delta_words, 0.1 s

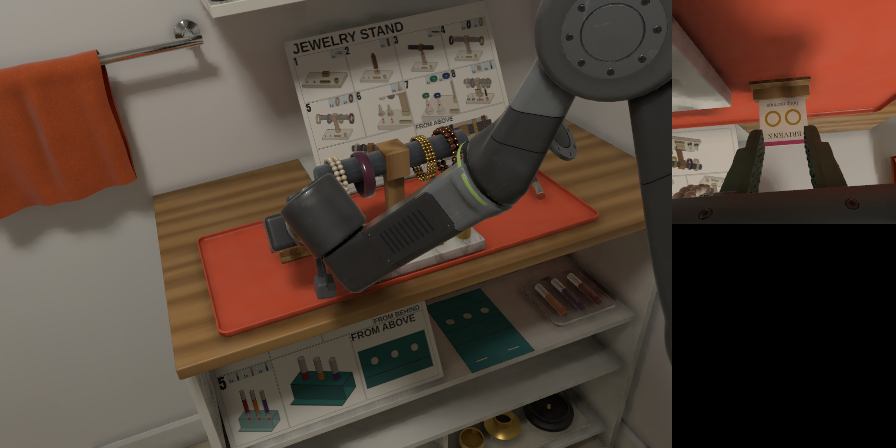R -112 493 713, -26 61 75, -95 0 -33, 33. Base. Camera 569, -6 56 83, 99 11 0

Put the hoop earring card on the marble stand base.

R left 1 down 5 away 5 tipaway 0 open 35 B500500500
